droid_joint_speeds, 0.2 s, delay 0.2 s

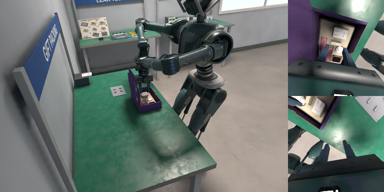R joints 101 47 -111 126 -91 75 29, 354 -163 135, 0 0 -100, 76 -65 0, 44. L joints 87 13 -104 96 85 -76 -6, 408 -5 79, 1 0 -100, -100 0 -1, 44. Torso joints 409. Base. Camera 717 1051 718, -23 -82 -53, -95 31 -6

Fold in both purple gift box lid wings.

[0.10, -0.31, 0.18, -0.62, 0.33, 0.20, -1.13, 0.79, 0.29, 0.66, 0.19, 0.39, 0.27, -0.26, -0.30, 0.79, -0.002, 0.000, 0.000, 0.00]
